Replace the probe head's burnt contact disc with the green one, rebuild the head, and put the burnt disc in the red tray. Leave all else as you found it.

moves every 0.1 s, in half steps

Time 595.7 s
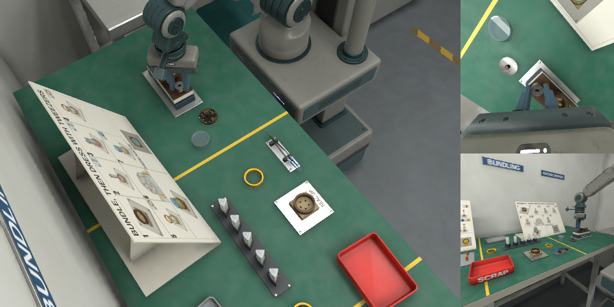C560 R460726428500600500402500522024e515625481

R499500497500618500500
R499500497498618499500
R499500497498618499500
R497500497500620500500
R496500499500620500500
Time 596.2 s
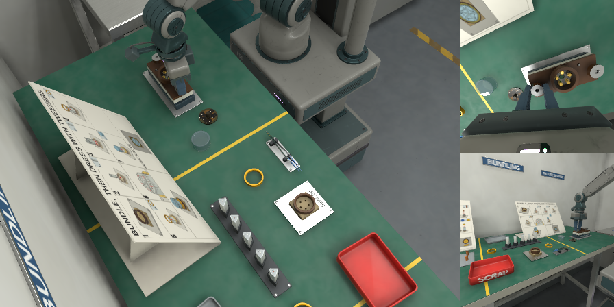C560 R460726428501600500477500597024e516625480

R496500499499618502500
R496500499499618502500
R496500499499618502500e508500494
R498500499499618502500
R498500499499618502500
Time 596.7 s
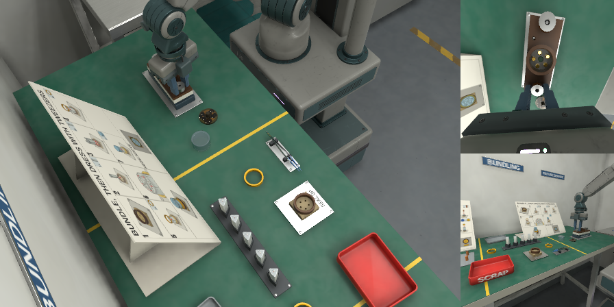C560 R460727428500600500576500564024e517625479

R498500499500618500500
R498500499500618500500
R497500501500618500500
R497500501500618500500
R497500501499610502500
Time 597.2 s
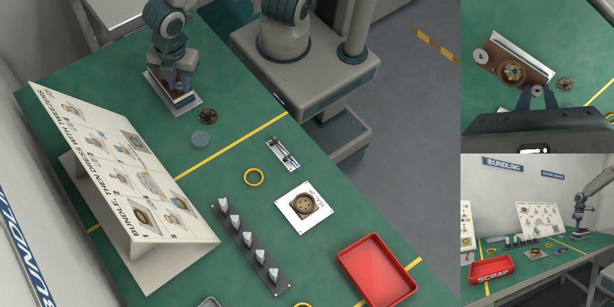C560 R460727428500600500592500461024e517625479

R498500499499570502500
R500500500500526500500
hold
hold
R500500500500496500510
R500500500500484500507
